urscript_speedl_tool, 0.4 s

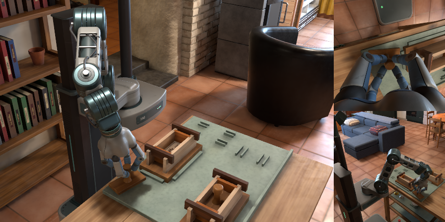R -108 722 862, 20 96 19, 98 -19 -7, 25, tips 0 -22 158, 22 0 158, 0 22 158, -22 0 158. Base. Camera 803, 1 51 86, 100 -2 0

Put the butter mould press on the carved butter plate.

speedl(in_tool([0.001, 0.001, -0.007, 0.00, 0.00, 0.00]), a=5)
rq_move(245)
set_thumb([0.000, 0.035, -0.023])
set_index([-0.057, 0.000, -0.037])
set_middle([0.000, -0.058, -0.039])
set_ring([0.059, 0.000, -0.040])
set_base([0.000, 0.000, 0.000])
